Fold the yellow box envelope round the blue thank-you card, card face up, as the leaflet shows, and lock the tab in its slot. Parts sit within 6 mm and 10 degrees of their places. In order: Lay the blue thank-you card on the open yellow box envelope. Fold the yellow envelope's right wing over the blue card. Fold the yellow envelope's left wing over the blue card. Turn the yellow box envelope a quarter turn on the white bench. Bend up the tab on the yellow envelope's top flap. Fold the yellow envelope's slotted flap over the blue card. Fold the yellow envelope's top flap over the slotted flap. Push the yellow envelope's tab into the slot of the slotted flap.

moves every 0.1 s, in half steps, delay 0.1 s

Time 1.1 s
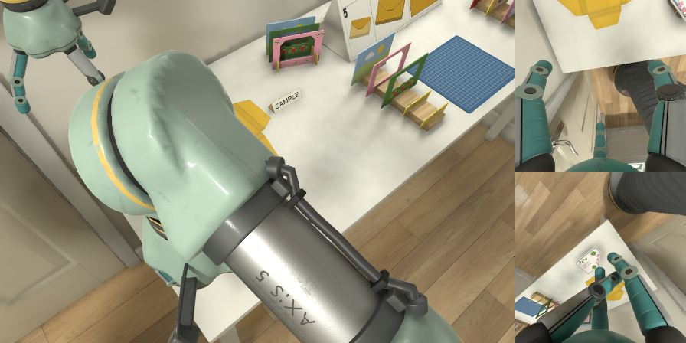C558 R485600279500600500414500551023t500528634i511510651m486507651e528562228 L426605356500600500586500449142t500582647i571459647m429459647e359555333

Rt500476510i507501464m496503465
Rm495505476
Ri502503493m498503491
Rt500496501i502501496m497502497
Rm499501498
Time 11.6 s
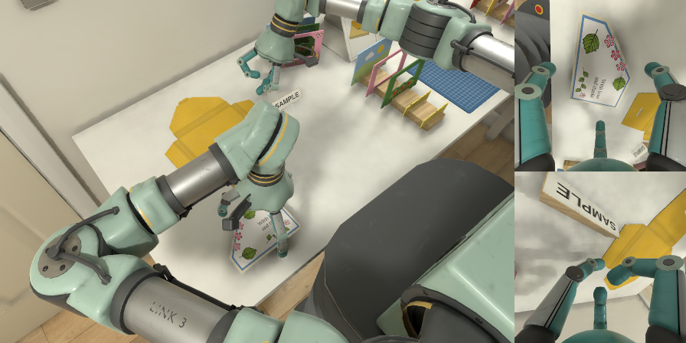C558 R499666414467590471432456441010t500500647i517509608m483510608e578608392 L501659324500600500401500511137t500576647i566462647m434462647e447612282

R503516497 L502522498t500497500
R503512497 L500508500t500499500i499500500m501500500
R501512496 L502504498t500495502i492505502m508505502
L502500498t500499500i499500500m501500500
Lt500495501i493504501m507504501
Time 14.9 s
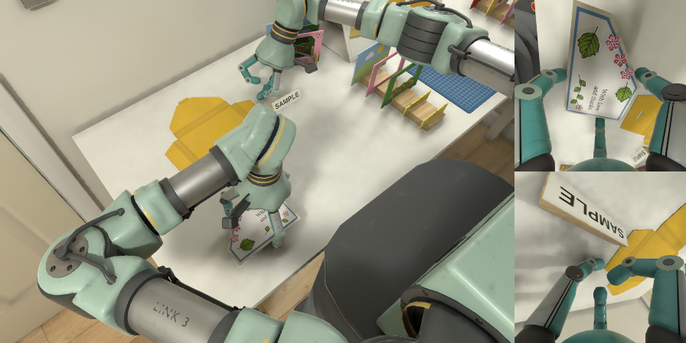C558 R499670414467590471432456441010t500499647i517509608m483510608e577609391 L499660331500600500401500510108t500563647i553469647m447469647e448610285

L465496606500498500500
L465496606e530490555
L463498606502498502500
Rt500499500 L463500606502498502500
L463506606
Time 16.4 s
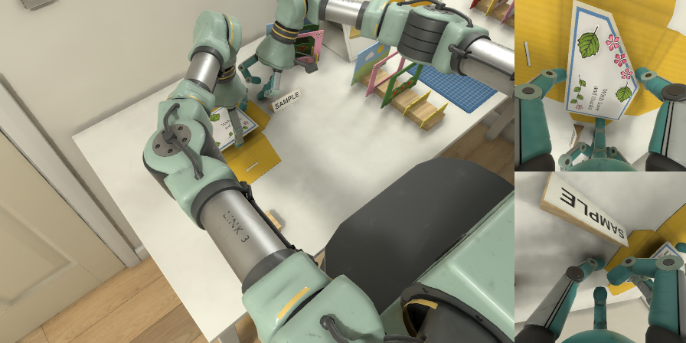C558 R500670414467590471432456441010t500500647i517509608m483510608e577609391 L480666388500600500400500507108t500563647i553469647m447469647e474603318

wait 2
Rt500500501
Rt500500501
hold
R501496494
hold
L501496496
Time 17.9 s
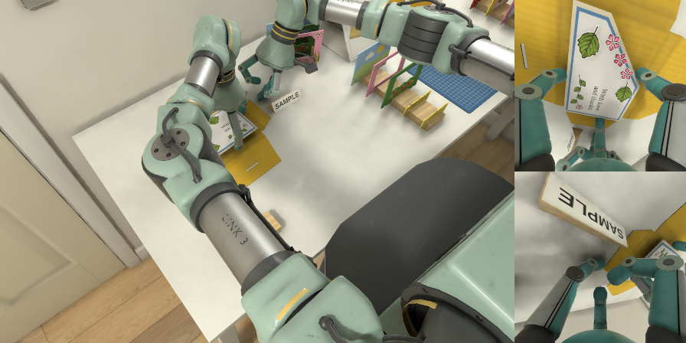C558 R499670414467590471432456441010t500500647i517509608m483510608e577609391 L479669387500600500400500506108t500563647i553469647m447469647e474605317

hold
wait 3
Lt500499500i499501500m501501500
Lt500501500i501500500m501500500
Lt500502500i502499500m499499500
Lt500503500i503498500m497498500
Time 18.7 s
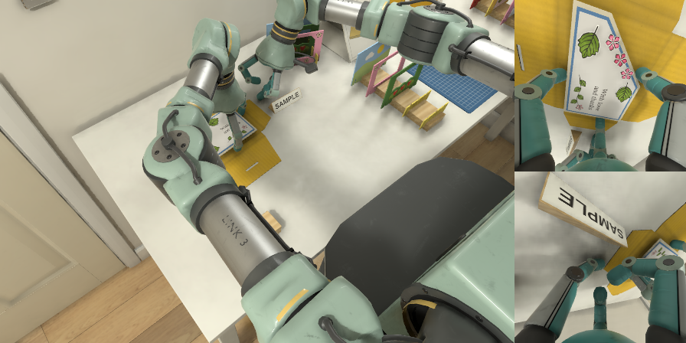C558 R499670414467590471432456441010t500500647i517509608m483510608e577609391 L479669387500600500400500506109t500565647i553469647m447469646e474605317

Lt500504500i504498500m496498500
Lt500506500i507496500m492496500
Lt500504500m492496500
Lt500501500m493496500
hold
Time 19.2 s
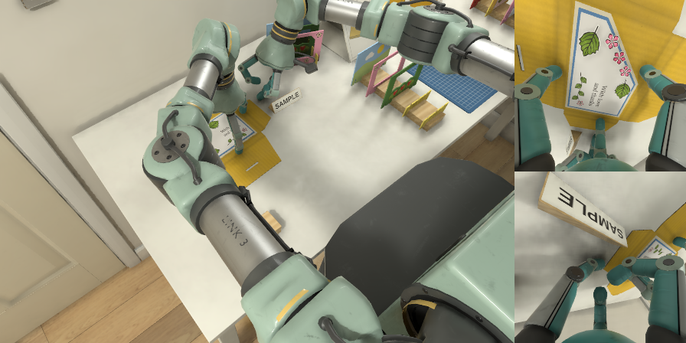C558 R499670414467590471432456441010t500500647i517509608m483510608e577609391 L479669387500600500400500506125t500570647i560465647m438464647e474605317

Lm500500499
Lm502501500
Lm502501500
L502490498
L502480498m501501500
L499462496501488494500
L496444493501466484500
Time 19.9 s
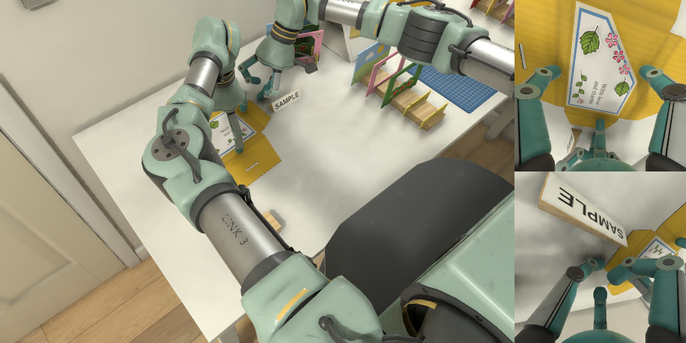C558 R499670414467590471432456441010t500500647i517509608m483510608e577609391 L479667387501600500400501504124t500570647i561465647m439465646e473604317

L492440491503446475500
L494454489506434468500
L492472490511430465500
L493482487515428466500e463556449
L494486489516434470500
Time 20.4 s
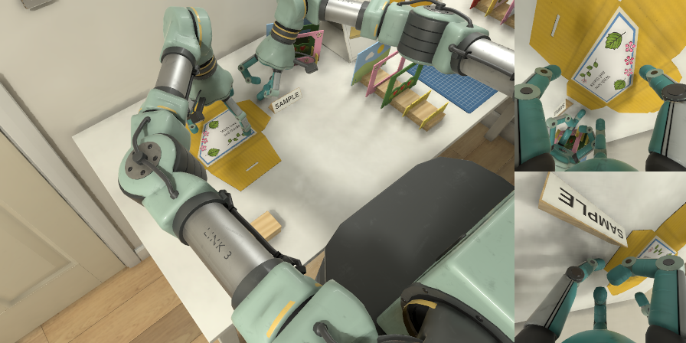C558 R499670414467590471432456441010t500500647i517509608m483510608e577609391 L478658386522597511413524458124t500570647i561465647m439465646e465607309

L496488489513446477500
L498492492511462485500
L499494496507480492500
R503498497
L502496498
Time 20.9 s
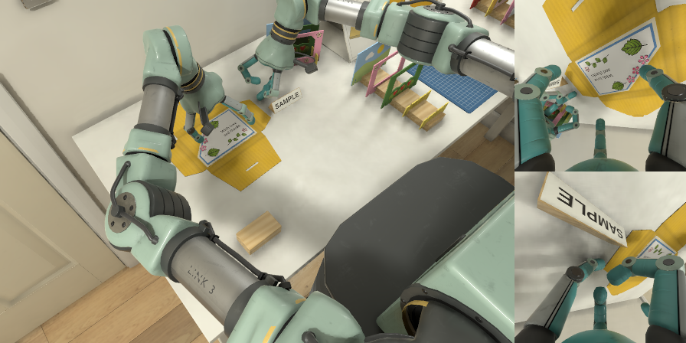C558 R499670414467590471432456441010t500500647i517509608m483510608e577609391 L477656386528593525431537438124t500570647i561465647m439465646e461615301

hold
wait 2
Lt500495502i498501501m503501502
Lt500471508i487506506m514508506
Lt500444506i469515509m531518509
Lt500425494i461519508m537522508
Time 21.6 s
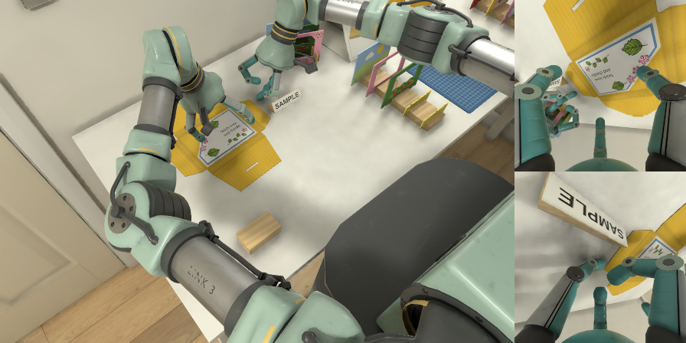C558 R499670414467590471432456441010t500500647i517509608m483510608e577609391 L477656386528593525431537438103t500552653i554468650m446469650e461615301

Lt500428478i464517503m533519503
Lt500453478i480509500m521513500
Lt500480487i493503500m509506499
Lt500497498i499501499m504503499
Lt500506504i494505493m510505491
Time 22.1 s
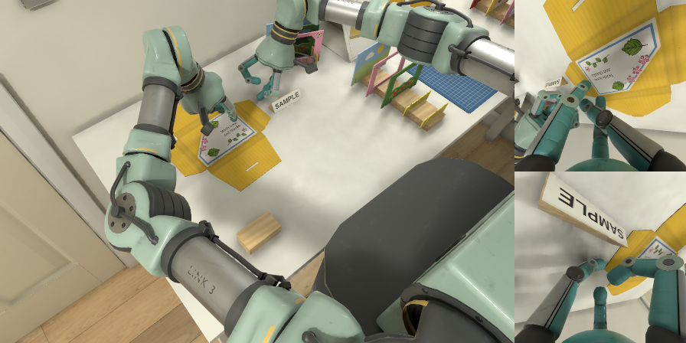C558 R499670414467590471432456441010t500500647i517509608m483510608e577609391 L477656386528593525431537438033t500471634i518485657m482491656e461615301

Lt500521512i491509476m505502476
Lt500524511i498505459m499498460
Rt500499500 Lt500520508i506499461m492495465
Lt500518508i504496476
Li502497491m498497488
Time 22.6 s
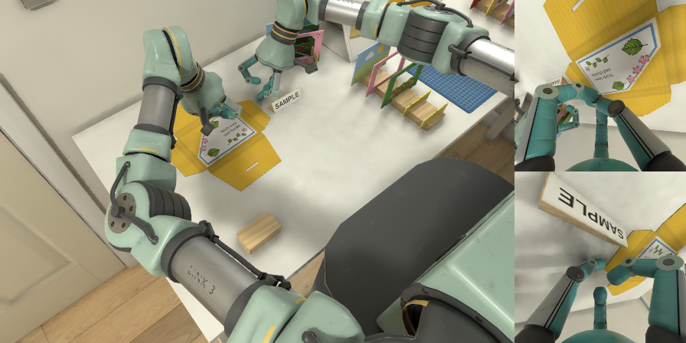C558 R499670414467590471432456441010t500500647i517509608m483510608e577609391 L477656386528593525431537438009t500493645i513493615m486493616e461615301

Lt500504501i503498497
Li502499497
R501496496 L502504498m499499499
R501496494 L502518498
R498496492 L502538498
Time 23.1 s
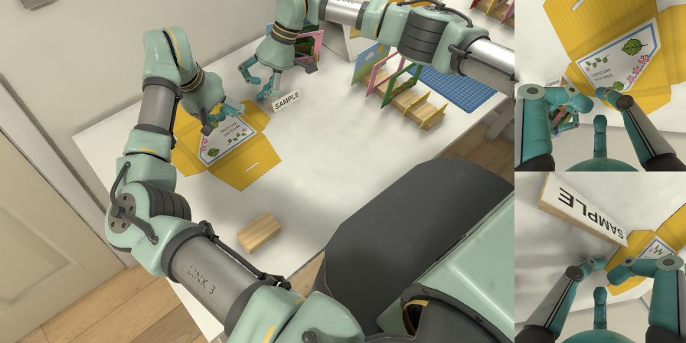C558 R499670414467590471432456441010t500500647i517509608m483510608e577609391 L477657386528593525431537438009t500500647i516491609m484491608e461616301

R498496492 L502554500
R496498493t500501500 L502554500
R496498493 L502542500
R496498489 L499534494
R493496485 L496536491
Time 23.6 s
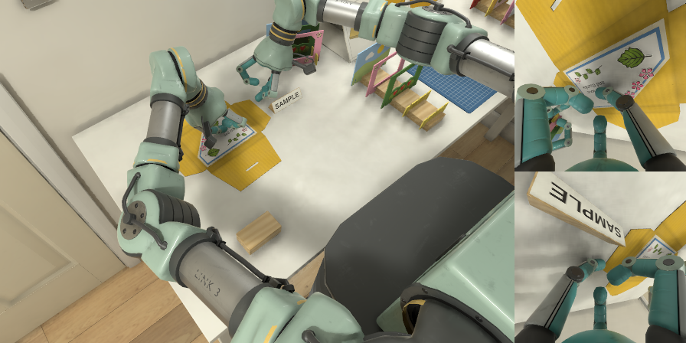C558 R498670413467590471432456441010t500501647i517509608m483510608e577610391 L478668386528593525431537439010t500500647i516491608m483490608e464621301

R490496484 L494532489
R488498484 L496524493t500504502
R489498488 Lt500507504
Lt500508505
hold
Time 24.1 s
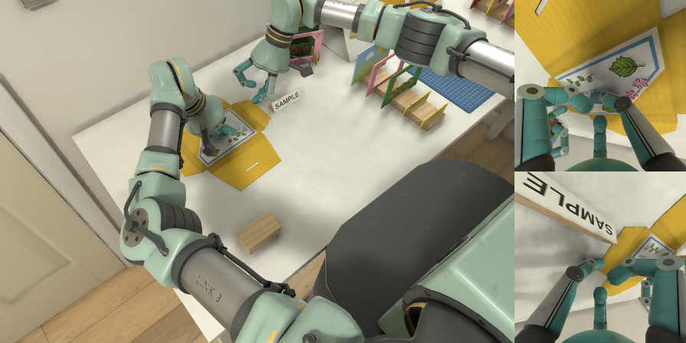C558 R496670411467590472432457441011t500498648i517509608m483510608e575610390 L476671385528593526431538439016t500490640i516491608m483490608e464623300

Lt500510506
Lt500511507
Lt500513508
Rt500503498 Lt500514509
Lt500516510
Lt500517510
Rt500504498 Lt500518510
Lt500519511
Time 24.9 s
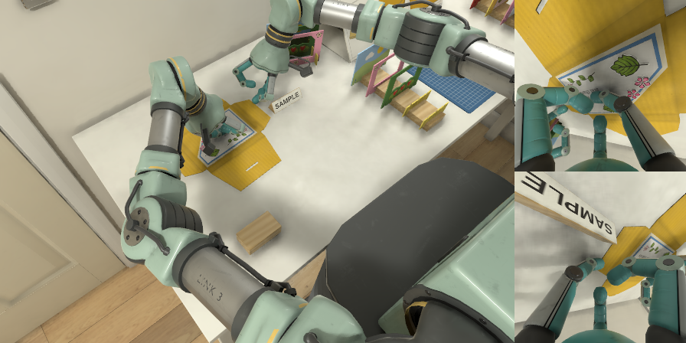C558 R496670411467590472432457441011t500499647i517509608m483510608e575610390 L477671385528592526431538439015t500492642i516491608m483490608e464623300

R497498495 Lt500521511
R497494495t500504498 Lt500522511
R495488495 Lt500523511
R492482493t500505498 Lt500524511
R492480491 Lt500525512
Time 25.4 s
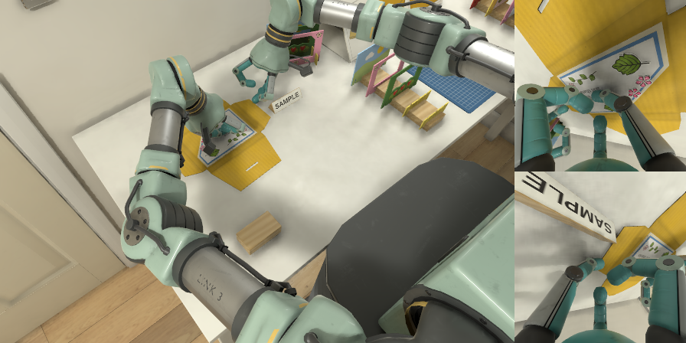C558 R496669411467590472432457441011t500499647i517509608m483510608e575609390 L477670386528592526431538439014t500494643i516491608m483490608e464623300

R491482488 Lt500526512
R489482486498498500500t500506497 Lt500527512
R486484484 Lt500527511
R484484483t500507496 Lt500527511
R484488481 Lt500528511
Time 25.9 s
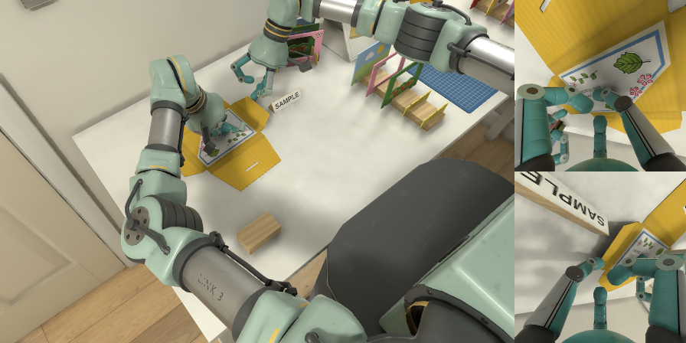C558 R495665410468590471432457441011t500498648i517509608m483510608e574607390 L477670386529592526431539439012t500496644i516491608m483490608e464623300

R484490481t500508496 Lt500529511
R484492481t500506497 L498522492t500530511
R486494483t500501499 Lt500531512
R486494484t500499500
R486498483t500498501 Lt500532512
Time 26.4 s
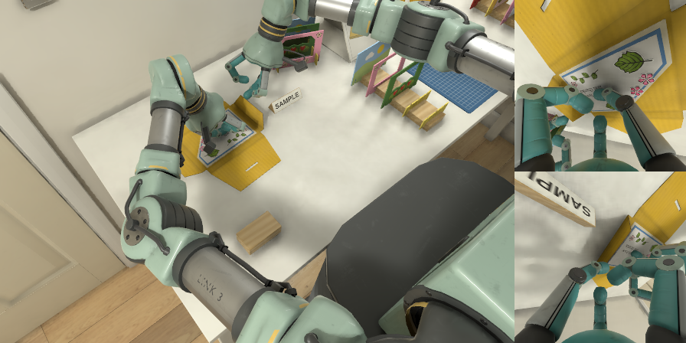C558 R492663407467590471433456440014t500507642i517509608m483510608e572606390 L477670386529592526431539439012t500497645i516491608m483490608e464622300

R482506481t500497502
R481512479t500496503 Lt500533512
R479514478
R484514483t500494504 Lt500534512
R491512488
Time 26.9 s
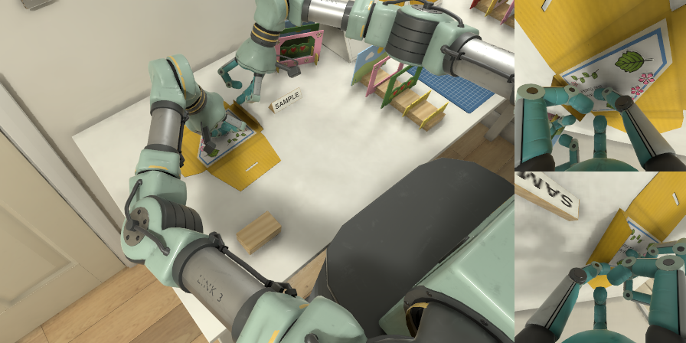C558 R487664403467590471433456440016t500509641i517509608m483510608e569607387 L477670386529592527431539440011t500497645i516491608m483490608e464622300

R502512498t500492505 Lt500535511
R510512508t500492505
R517516515t500492504
R520518516t500494503 Lt500533511
R515516511
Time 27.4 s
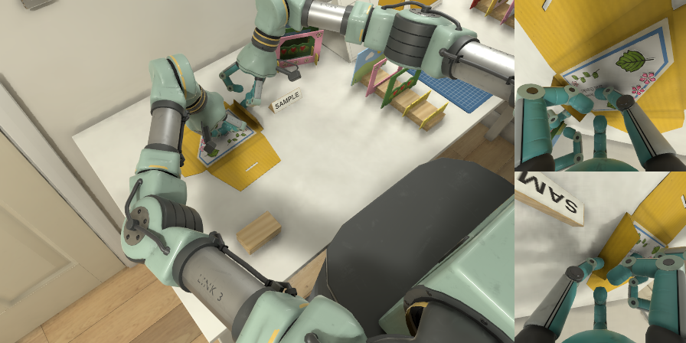C558 R490668405467590471433456440012t500496649i517509608m483510608e570609388 L477670386529592527431539440010t500499645i516491608m483490608e464622300

Rt500502499
Rt500504498
Rt500503498
hold
Lt500533512
